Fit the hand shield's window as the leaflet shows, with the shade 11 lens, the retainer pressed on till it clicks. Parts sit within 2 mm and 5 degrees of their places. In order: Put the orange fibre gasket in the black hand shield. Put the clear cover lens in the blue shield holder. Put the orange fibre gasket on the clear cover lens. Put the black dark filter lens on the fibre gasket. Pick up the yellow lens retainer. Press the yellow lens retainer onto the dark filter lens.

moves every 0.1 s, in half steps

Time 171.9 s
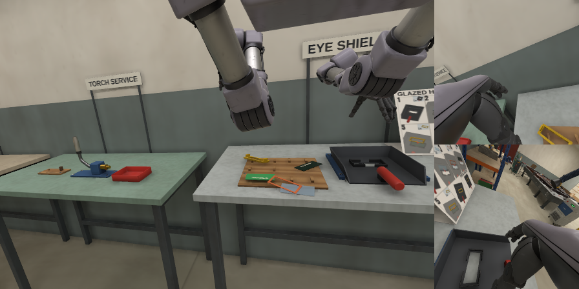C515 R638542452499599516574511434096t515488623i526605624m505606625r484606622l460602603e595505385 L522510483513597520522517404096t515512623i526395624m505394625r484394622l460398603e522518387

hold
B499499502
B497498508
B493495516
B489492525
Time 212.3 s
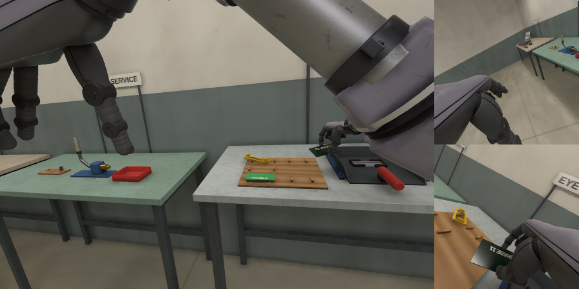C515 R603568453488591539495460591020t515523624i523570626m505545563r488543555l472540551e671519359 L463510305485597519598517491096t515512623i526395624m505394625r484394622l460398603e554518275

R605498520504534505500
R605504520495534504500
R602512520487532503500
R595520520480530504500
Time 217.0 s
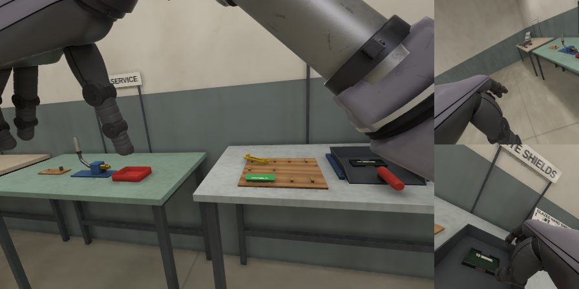C515 R646562441501592539540464584025t515519625i523574625m505544574r489540566l473538559e699496363 L463510305485597519598517491096t515512623i526395624m505394625r484394622l460398603e554518275

R498468473512500498500
R500486490504500499500
hold
hold
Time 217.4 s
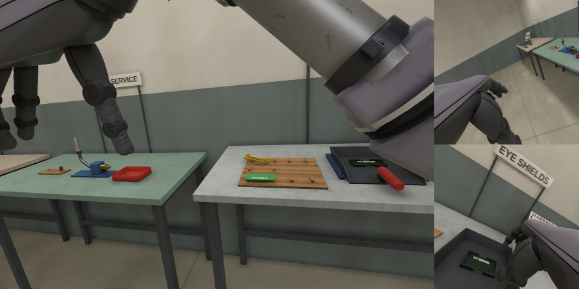C515 R646559439502591542540461583025t515519625i523574625m505544574r489540566l473538559e701495361 L463510305485597519598517491096t515512623i526395624m505394625r484394622l460398603e554518275

R500500500
B503501498
B510502493
B519504485
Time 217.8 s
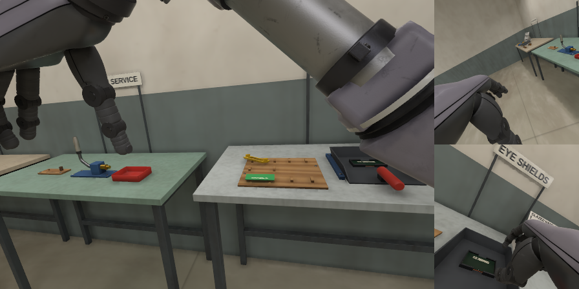C515 R646559439503591542541461582025t515519625i523574625m505544574r489540566l473538559e700495361 L461510308485597519598517490096t515512623i526395624m505394625r484394622l460398603e553518276

B530505477
B540507470
B549509464
B556510458
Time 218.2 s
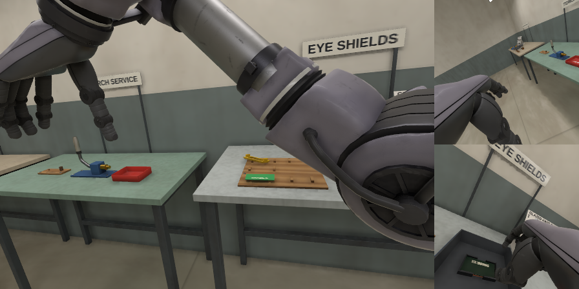C515 R644559443507591541549461578025t515519625i523574625m505544574r489540566l473538559e692495360 L448510330487597520597517480096t515512623i526395624m505394625r484394622l460398603e538518288

B561510454
B563510452
B566511450
B568511449
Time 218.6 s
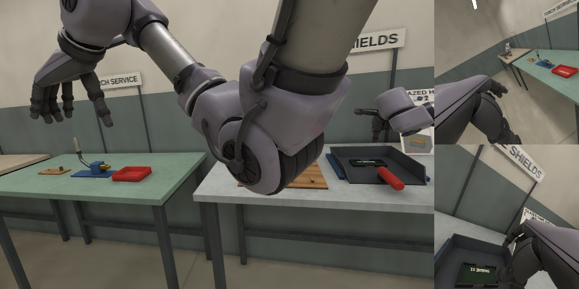C515 R643559450513591540560461570025t515519625i523574625m505544574r489540566l473538559e678495360 L432510366490597522593517467096t515512623i526395624m505394625r484394622l460398603e515518311

B567511449
B563510452
B557509457
B551508461
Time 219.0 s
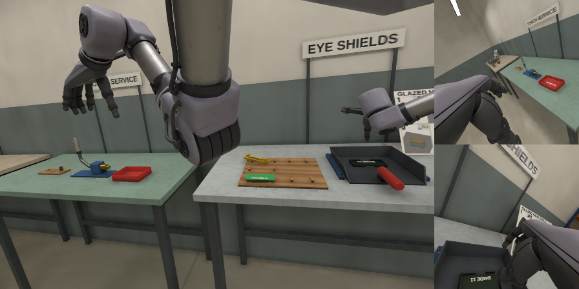C515 R642559456518591538569461561025t515519625i523574625m505544574r489540566l473538559e665495363 L422510403493597523587517454096t515512623i526395624m505394625r484394622l460398603e496518338

B544508466
R502500499 B536507472
B527505480
B516503488
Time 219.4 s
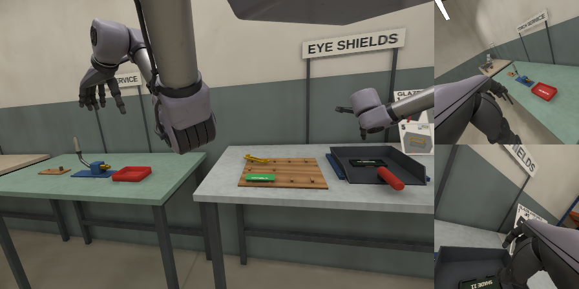C515 R642559460521591536573461556025t515519625i523574625m505544574r489540566l473538559e657495365 L418510423495597524583517447096t515512623i526395624m505394625r484394622l460398603e487518354

hold
hold
hold
hold
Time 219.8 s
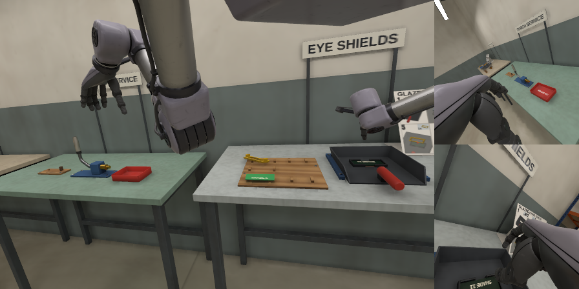C515 R642559459521591536574461555025t515519625i523574625m505544574r489540566l473538559e656495365 L419510423495597524583517447096t515512623i526395624m505394625r484394622l460398603e486518356

hold
hold
R497500500
R478502505500500503500t500496499i500504500
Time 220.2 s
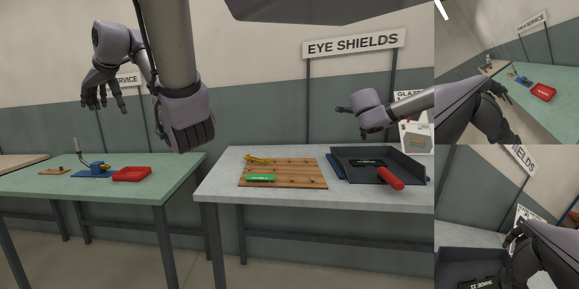C515 R642559459521591536574461556025t515519625i523574625m505544574r489540566l473538559e656495365 L418510424495597524583517447096t515512623i526395624m505394625r484394622l460398603e486518356

R455504511501500504500
R429508517504500507500t500497500
R408510521503500510500
R400510523505500512500
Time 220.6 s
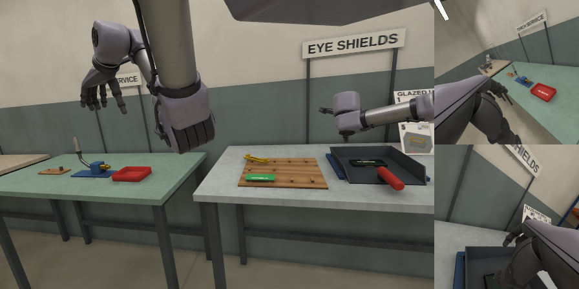C515 R625561464515591538576465555031t515515624i523578625m505544574r489540566l473538559e641510362 L418510424495597524583517447096t515512623i526395624m505394625r484394622l460398603e486518356

R397510526506500513500
R395512524504500515500
R395512524504500515500
R398512524504502515500
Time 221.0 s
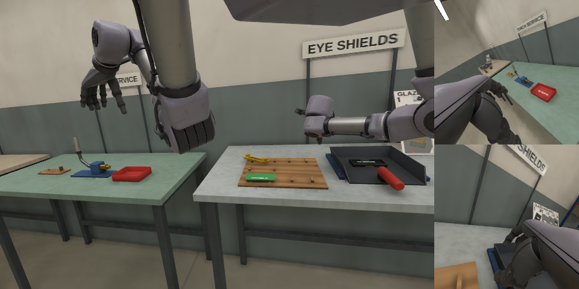C515 R602563469506591541580471553031t515515624i523578625m505544574r489540566l473538559e617525362 L418510424495597524583517447096t515512623i526395624m505394625r484394622l460398603e486518356

R397514526501502514500
R397514526501500514500
R397514526501500514500
R401516525500502513500
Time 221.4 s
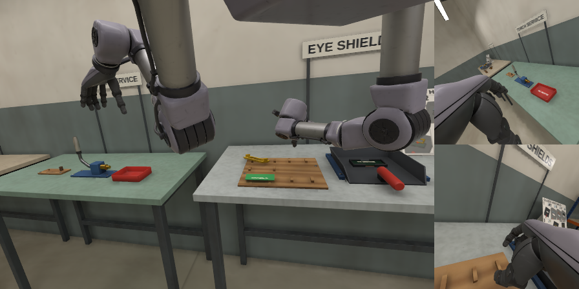C515 R579566475498591541583479552031t515515624i523578625m505544574r489540566l473538559e594530365 L418510424495597524583517447096t515512623i526395624m505394625r484394622l460398603e486518356

R398518524500502513500
R401518525500500513500
R400520523499500514500
R401524525497500513500
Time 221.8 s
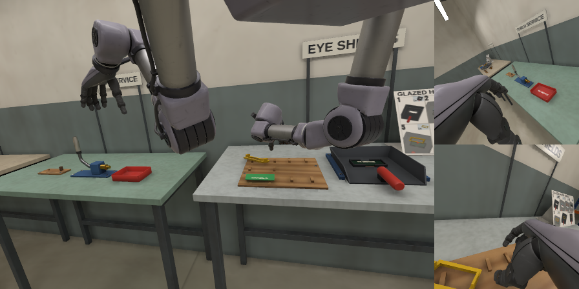C515 R557570480489591541585487551031t515515624i523578625m505544574r489540566l473538559e575530372 L418510424495597524583517447096t515512623i526395624m505394625r484394622l460398603e486518356

R407528522499500511500
R432528518499500508500
R459524510499500506500
R478518505
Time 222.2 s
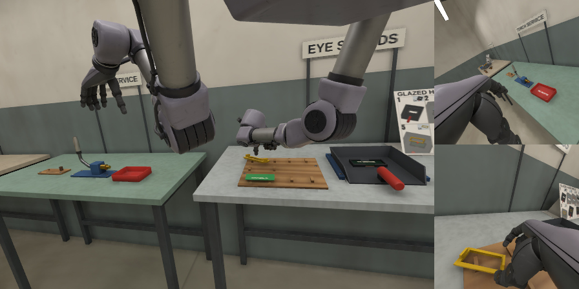C515 R544576484485590540586491551031t515515624i523578625m505544574r489540566l473538559e564527378 L418510424495597524583517447096t515512623i526395624m505394625r484394622l460398603e486518356

R488512502500498503500
hold
R500502500
hold
hold
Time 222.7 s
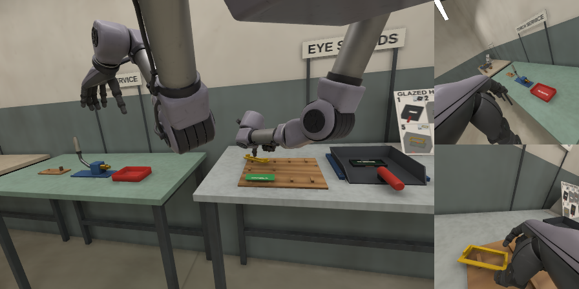C515 R543577484484590540585492552031t515515624i523578625m505544574r489540566l473538559e564527378 L418510424495597524583517447096t515512623i526395624m505394625r484394622l460398603e486518356

hold
R501502507496500501500
R499504514488500502500
R498504523480498501500
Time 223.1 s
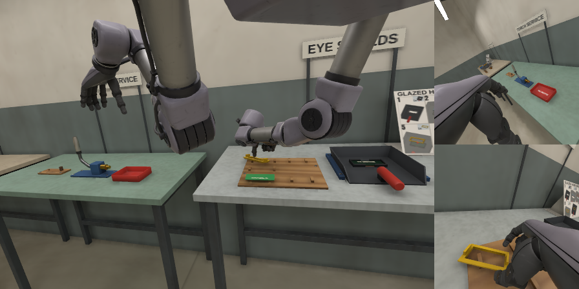C515 R542578486483592535585496552031t515515624i523578625m505544574r489540566l473538559e563526381 L418510424495597524583517447096t515512623i526395624m505394625r484394622l460398603e486518356

R498506525474498500500
R497510531470498501500
R497512534466498502500
R496512537466496502500
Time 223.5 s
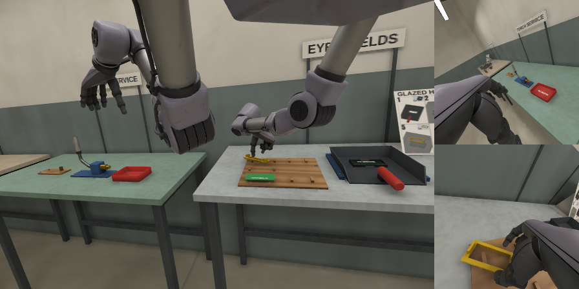C515 R542581492481597513584509553031t515515624i523578625m505544574r489540566l473538559e561522394 L418510424495597524583517447096t515512623i526395624m505394625r484394622l460398603e486518356

R497514534467496501500
R494518528470498501500
R493520524476498502500
R496520514486498501500
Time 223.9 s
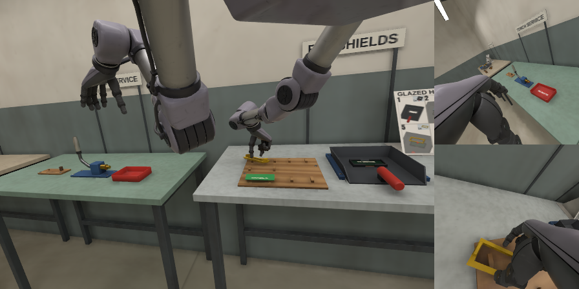C515 R541585497480598493583521552031t515515624i523578625m505544574r489540566l473538559e557512411 L418510424495597524583517447096t515512623i526395624m505394625r484394622l460398603e486518356

R497518503
R499512496
R499504498
hold
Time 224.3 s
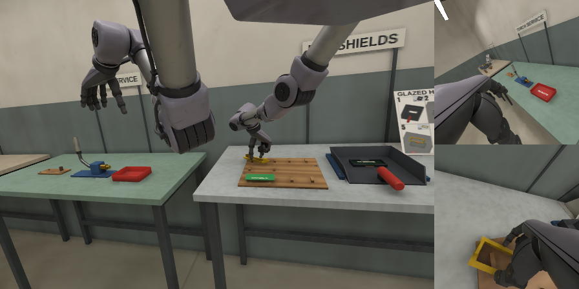C515 R540586497480598492583522552031t515515624i523578625m505544574r489540566l473538559e556510413 L418510424495597524583517447096t515512623i526395624m505394625r484394622l460398603e486518356

Rt501499500
hold
hold
hold
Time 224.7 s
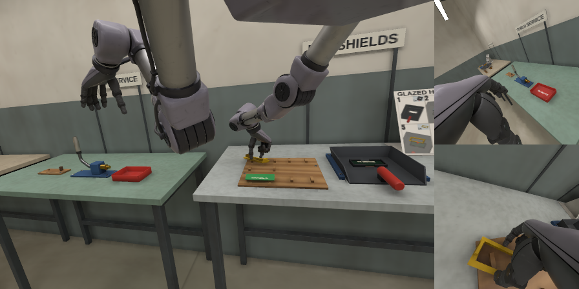C515 R540586497480598492583522552032t515515624i523578625m505544574r489540566l473538559e556510413 L418510424495597524583517447096t515512623i526395624m505394625r484394622l460398603e486518356

hold
Rt500502500i500499500
Rt500505500i500495500
hold
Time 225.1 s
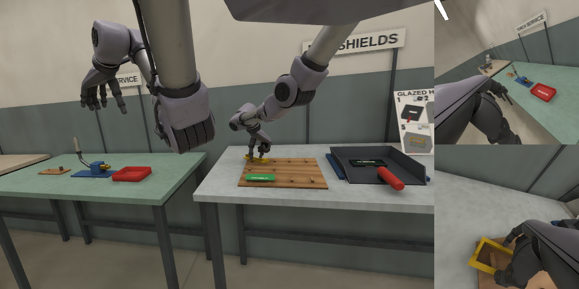C515 R540586497479598492583522552029t515516624i523576625m505544574r489540566l473538559e556510413 L418510424495597524583517447096t515512623i526395624m505394625r484394622l460398603e486518356

Rt500502500i500498500
Rt501508499i500494499m500500498r500500498l500500499
Rt501511499i499491499m500500497r500500497l500500497
Rt501512498i499491498m500500497r500500497
Rt501512498i499491498m500500497r500500497l500500498
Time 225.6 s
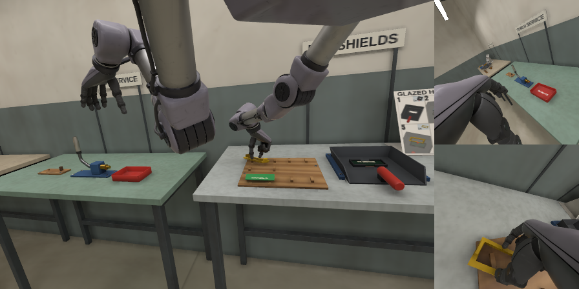C515 R540586497479598492583522552025t515518624i523573625m505544571r489540563l473538557e556510413 L418510424495597524583517447096t515512623i526395624m505394625r484394622l460398603e486518356

Rm500500497r500500497l500500498
Rm500500497r500500497l500500498
Rm500500497r500500497l500500498
R500502497
